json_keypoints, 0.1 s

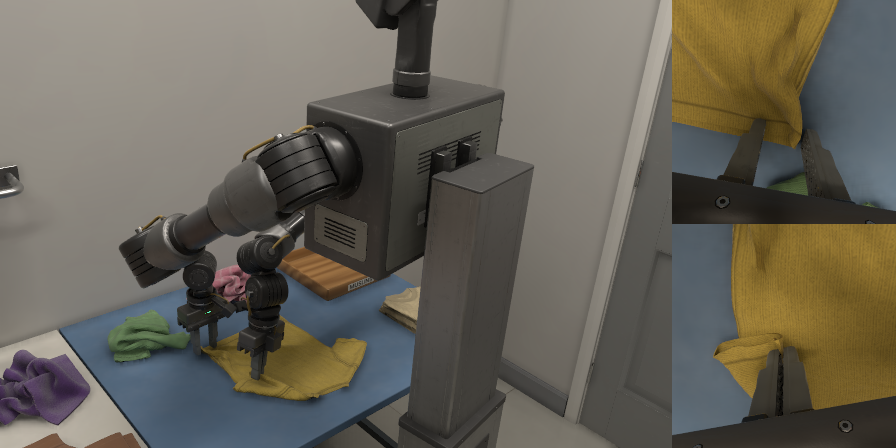R 317 125 820, 1 13 -99, 15 -98 -13, 2. L 485 142 820, 0 -1 -100, 8 100 -1, 34. Base. Camera -600 942 1755, 59 -69 -41, -75 -66 4
{"right": {"points": [315.3, 108.9, 938.9, 315.3, 135.5, 821.4, 318.7, 113.7, 818.6]}, "left": {"points": [485.6, 142.8, 939.7, 487.8, 168.6, 819.5, 483.2, 114.7, 820.0]}, "base": [0.0, 0.0, 0.000]}

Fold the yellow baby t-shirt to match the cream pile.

{"right": {"points": [315.1, 109.8, 939.4, 315.4, 135.2, 821.6, 318.8, 114.4, 819.0]}, "left": {"points": [485.6, 142.0, 936.5, 487.8, 168.7, 816.4, 483.5, 114.8, 816.6]}}
